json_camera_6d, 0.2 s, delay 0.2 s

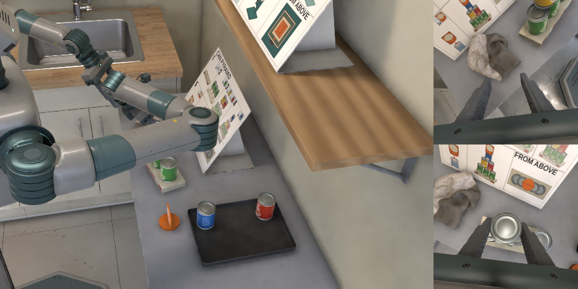R -202 -53 1676, 39 49 78, 54 57 -62, 57. L -357 -171 1814, 46 69 56, -34 72 -60, 60. Base. Camera 1225, 6 -76 -65
{"right": {"position": [-0.202, -0.053, 1.676], "rotation": [0.750, -0.660, 0.039, 0.536, 0.572, -0.621], "gripper": 0.057}, "left": {"position": [-0.357, -0.171, 1.814], "rotation": [0.817, -0.090, -0.569, -0.341, 0.720, -0.604], "gripper": 0.060}, "base": [0.000, 0.000, 0.000]}

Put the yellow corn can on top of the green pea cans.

{"right": {"position": [-0.203, -0.047, 1.682], "rotation": [0.752, -0.658, 0.037, 0.535, 0.577, -0.617], "gripper": 0.071}, "left": {"position": [-0.357, -0.171, 1.814], "rotation": [0.817, -0.091, -0.569, -0.341, 0.720, -0.604], "gripper": 0.060}, "base": [0.000, 0.000, 0.000]}
